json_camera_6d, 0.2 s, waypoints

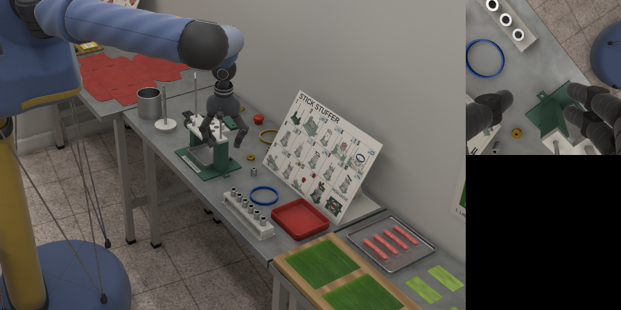R -33 -47 2110, -2 82 57, -98 -13 15, 61, tips 0 -47 177, 15 36 178, -15 36 178. Base. Camera 1330, 1 -83 -56
{"arm": {"position": [-0.033, -0.047, 2.110], "rotation": [-0.194, 0.553, -0.810, -0.981, -0.127, 0.148], "gripper": 0.061, "thumb": [0.000, -0.047, 0.177], "index": [0.015, 0.036, 0.178], "middle": [-0.015, 0.036, 0.178]}, "base": [0.000, 0.000, 0.000]}

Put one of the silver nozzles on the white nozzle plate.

{"arm": {"position": [-0.022, 0.002, 2.092], "rotation": [-0.168, 0.549, -0.819, -0.986, -0.112, 0.127], "gripper": 0.046, "thumb": [0.000, -0.035, 0.177], "index": [0.015, 0.031, 0.178], "middle": [-0.015, 0.031, 0.178]}, "base": [0.000, 0.000, 0.000]}
